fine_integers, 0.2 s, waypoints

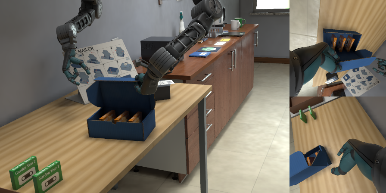R 285 -210 214, 0 71 -70, 56 -58 -59, 33, tips 15 13 124, 15 80 125, 6 43 74, -10 40 66. L 377 76 226, -75 -66 -6, -10 2 100, 6, tips 15 -34 125, 22 -55 125, 2 -55 125, -13 -54 122. Base. Camera 1767 547 644, -90 -29 -31, -28 96 -7
28471,-20951,21409,-22606,-7002,-2879,3335,1519,1335,12413,1470,7991,12502,626,4350,7408,-987,4023,6602,37707,7638,22640,14893,-7409,-5869,632,1525,-3402,12501,2153,-5545,12473,155,-5523,12531,-1255,-5440,12193,0,0,0

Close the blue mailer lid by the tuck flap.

28498,-20841,21478,-22609,-6998,-2878,3341,1440,1281,12400,1463,8011,12502,627,4351,7420,-989,4023,6613,37425,8598,25640,15859,-10522,-2672,4356,1511,-1256,12276,2142,-7237,12467,374,-7228,12530,-1222,-7302,12126,4,2,5
